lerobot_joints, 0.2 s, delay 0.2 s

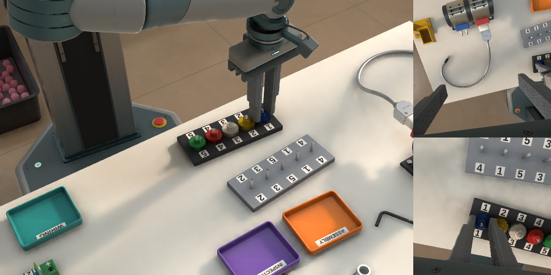R joints 89 -14 -104 79 -88 76 -98, 503 224 35, 0 0 -100, 18 -98 0, 24. L joints -28 130 25 97 124 -78 22, 555 463 309, 0 0 -100, 0 -100 0, 128. Torso joints 651. Camera 1145 -181 769, -62 28 -73, 43 90 -3
{"right_j1.pos": 89.5, "right_j2.pos": -13.8, "right_j3.pos": -104.0, "right_j4.pos": 78.8, "right_j5.pos": -88.2, "right_j6.pos": 76.3, "right_j7.pos": -97.7, "right_grip.pos": 18, "left_j1.pos": -28.3, "left_j2.pos": 130.0, "left_j3.pos": 25.1, "left_j4.pos": 96.9, "left_j5.pos": 123.8, "left_j6.pos": -77.8, "left_j7.pos": 21.8, "left_grip.pos": 100, "t1.pos": 650.6}

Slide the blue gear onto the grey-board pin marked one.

{"right_j1.pos": 89.9, "right_j2.pos": -13.7, "right_j3.pos": -103.7, "right_j4.pos": 78.9, "right_j5.pos": -87.8, "right_j6.pos": 76.6, "right_j7.pos": -97.6, "right_grip.pos": 0, "left_j1.pos": -28.3, "left_j2.pos": 130.0, "left_j3.pos": 25.1, "left_j4.pos": 96.9, "left_j5.pos": 123.8, "left_j6.pos": -77.8, "left_j7.pos": 21.8, "left_grip.pos": 100, "t1.pos": 650.6}
